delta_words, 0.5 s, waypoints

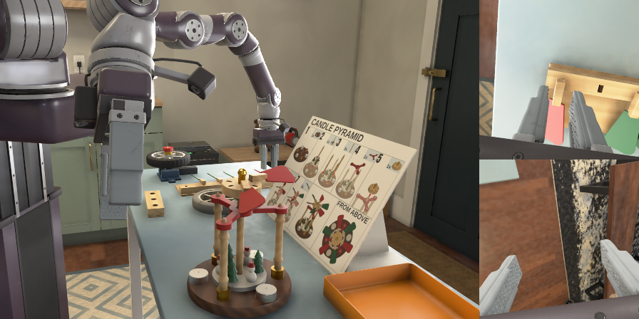R -117 155 415, 6 87 -49, 35 -48 -81, 94. L 105 389 1409, 3 99 -10, -94 0 -33, 27. Base. Camera 459, 1 26 97, 100 -2 0

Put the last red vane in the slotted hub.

R right 0 tipaway 0 open 1 L down 30 B500500500
